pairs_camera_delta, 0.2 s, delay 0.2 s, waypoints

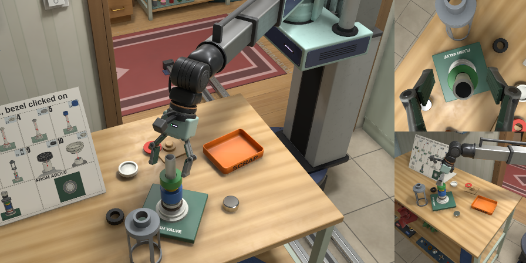R -67 85 1155, -23 93 28, -88 -32 35, 76. Camera 1021, 1 -75 -66

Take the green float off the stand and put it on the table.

position x=+22 y=-27 z=+36 rotation rx=-9.5 ry=-3.4 rz=+3.7
